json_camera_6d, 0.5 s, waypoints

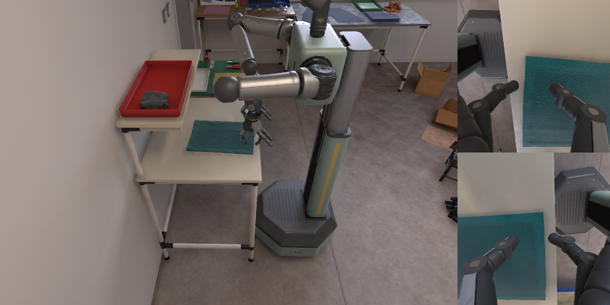R 130 -201 1682, -1 74 67, 100 6 -5, 41, tips 0 -31 146, 23 103 129, 0 29 146, -23 103 129. L 114 -53 1520, -1 74 67, -100 -7 6, 42, tips 0 31 145, 23 -103 129, 0 -29 147, -23 -102 129. Base. Camera 1039, -2 -74 -67
{"right": {"position": [0.130, -0.201, 1.682], "rotation": [0.079, -0.670, 0.738, 0.997, 0.061, -0.052], "gripper": 0.041, "thumb": [0.000, -0.031, 0.146], "index": [0.023, 0.103, 0.129], "middle": [0.000, 0.029, 0.146], "ring": [-0.023, 0.103, 0.129]}, "left": {"position": [0.114, -0.053, 1.520], "rotation": [-0.091, 0.667, -0.740, -0.996, -0.068, 0.061], "gripper": 0.042, "thumb": [0.000, 0.031, 0.145], "index": [0.023, -0.103, 0.129], "middle": [0.000, -0.029, 0.147], "ring": [-0.023, -0.102, 0.129]}, "base": [0.000, 0.000, 0.000]}

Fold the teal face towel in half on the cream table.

{"right": {"position": [0.131, -0.171, 1.707], "rotation": [0.081, -0.670, 0.738, 0.997, 0.061, -0.054], "gripper": 0.041, "thumb": [0.000, -0.031, 0.144], "index": [0.023, 0.102, 0.129], "middle": [0.000, 0.029, 0.146], "ring": [-0.023, 0.102, 0.129]}, "left": {"position": [0.113, -0.022, 1.545], "rotation": [-0.091, 0.667, -0.740, -0.996, -0.068, 0.061], "gripper": 0.042, "thumb": [0.000, 0.031, 0.145], "index": [0.023, -0.103, 0.129], "middle": [0.000, -0.029, 0.147], "ring": [-0.023, -0.103, 0.129]}, "base": [0.000, 0.000, 0.000]}
